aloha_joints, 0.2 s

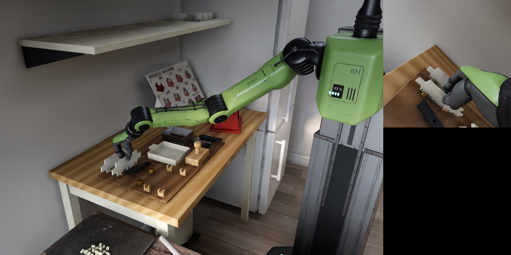R joints 30 42 61 -82 52, 492 -618 885, -17 -6 -98, 28 -96 1, 0, tips 15 39 123, 23 53 125, 7 52 125, -10 40 62. Torso joints 730. Base. Camera 1033 268 1467, -65 -64 -41, -70 71 0
[0.520, 0.739, 1.056, -1.428, 0.900, 0.00, 0.015, 0.039, 0.123, 0.023, 0.053, 0.125, 0.007, 0.052, 0.125, -0.010, 0.040, 0.062, 0.730, 0.000, 0.000, 0.000]

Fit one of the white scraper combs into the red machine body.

[0.520, 0.739, 1.058, -1.429, 0.900, 0.00, 0.018, 0.065, 0.112, 0.020, 0.040, 0.120, 0.005, 0.038, 0.117, -0.010, 0.040, 0.059, 0.730, 0.000, 0.000, 0.001]
